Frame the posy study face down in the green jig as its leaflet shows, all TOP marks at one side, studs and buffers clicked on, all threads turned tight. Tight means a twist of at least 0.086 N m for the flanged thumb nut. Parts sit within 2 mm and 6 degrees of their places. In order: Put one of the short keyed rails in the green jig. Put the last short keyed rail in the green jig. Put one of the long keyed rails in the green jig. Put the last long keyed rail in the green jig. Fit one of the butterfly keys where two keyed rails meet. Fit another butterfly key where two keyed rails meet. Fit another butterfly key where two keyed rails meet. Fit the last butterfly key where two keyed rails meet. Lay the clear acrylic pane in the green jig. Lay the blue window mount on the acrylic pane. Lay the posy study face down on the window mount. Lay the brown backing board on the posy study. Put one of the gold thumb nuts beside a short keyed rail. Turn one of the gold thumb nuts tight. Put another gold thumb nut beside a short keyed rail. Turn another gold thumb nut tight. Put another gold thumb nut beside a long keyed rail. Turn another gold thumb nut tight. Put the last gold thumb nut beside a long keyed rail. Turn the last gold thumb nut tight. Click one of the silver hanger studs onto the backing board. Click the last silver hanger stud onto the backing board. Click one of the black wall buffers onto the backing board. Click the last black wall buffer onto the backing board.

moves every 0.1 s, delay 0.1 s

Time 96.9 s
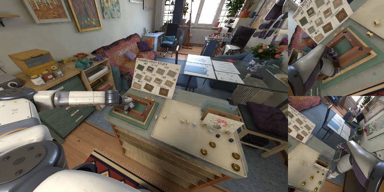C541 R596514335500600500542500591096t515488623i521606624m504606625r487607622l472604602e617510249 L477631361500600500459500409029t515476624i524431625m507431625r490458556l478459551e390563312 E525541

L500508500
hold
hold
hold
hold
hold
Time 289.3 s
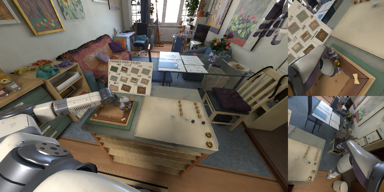C541 R596514335500600500542500591096t515488623i521606624m504606625r487607622l472604602e617511250 L470636367500600499449499414029t515475624i523431626m506431626r490460566l478461559e387580303 E525541

L500500501500438501500t500496501i500506500m501506500
L501500501500437501500t500495500
L501500500500443501500t500493500i500506500m500506500
L502500499500454501500t500498500i500506500m500506500e545520521
L501500499499471502500i500506500m500501500e524500519
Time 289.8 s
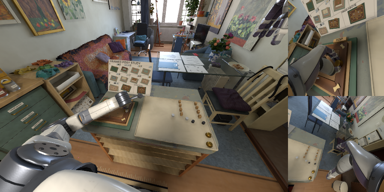C541 R596514335500600500542500591096t515488623i521606624m504606625r487607622l472604602e617511250 L470636367501600500547499412019t514472625i523437626m507437626r490460566l478461559e408606308 E525541

L500500499499487502500t502494498i500503499m499504498l501500500
L500501499t503487496i499503498m499506497r500500497l501500498
Lt503486496i499503498
Li499505498m500507497r500500497l501500497
Lt503486497i499507498r500500497
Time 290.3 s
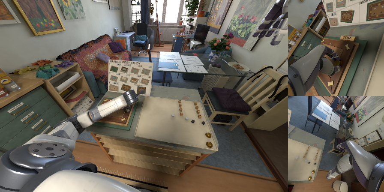C541 R596514335500600500542500591096t515488623i521606624m504606625r487607622l472604602e617511250 L470636367500600500568500427016t514470624i524439626m506438626r490460564l479461558e415606313 E525541

L499500500500503500500t503482494i498509497m499510495l501499498
L499500500500514500500t503479493i498510497m499511495r500500497l500500498
L499500499500526499500l500500498
L499500499499538499500r500499497l500500498e460473489
L499500500500546500500i498510496m500509496l500499498
